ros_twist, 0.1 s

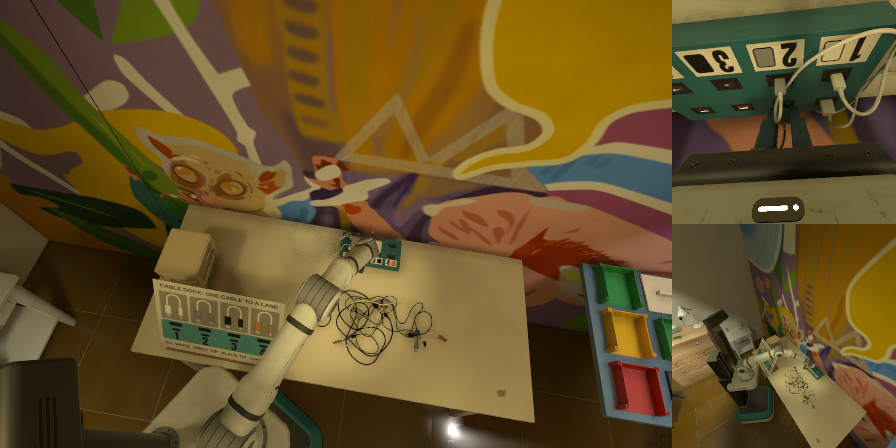R 846 116 801, 50 28 -82, -49 87 0, 14. Base. Camera 173 -166 2194, 41 26 -87, 62 -78 6

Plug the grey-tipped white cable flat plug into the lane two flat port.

twist: {linear: {x: -0.001, y: 0.001, z: -0.026}, angular: {x: 0.00, y: 0.00, z: 0.00}}
gripper: {position: 0.000}
cmd_vel: {linear: {x: 0.000, y: 0.000}, angular: {z: 0.00}}
